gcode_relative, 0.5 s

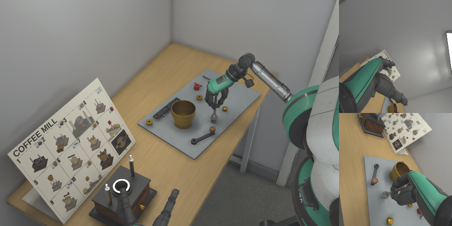R 276 -567 103, 0 0 -100, 98 18 0, 0, tips 15 39 124, 24 54 125, 6 54 125, -10 40 61, -20 39 55. L 499 56 396, -4 -98 17, -99 6 12, 96, tips 15 12 123, 21 -106 124, 4 -106 125, -13 -107 122, -28 -104 102. Base. Camera 448 534 1096, 1 -73 -69, -100 -1 0

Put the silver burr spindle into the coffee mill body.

T1 G91 G1 X0.0 Y-0.2 Z30.7 A0.0 B0.0 C0.0 S0.0
T1 M100 (ring) 0.1 0.3 -3.1
T1 M100 (little) -0.6 1.1 -2.3
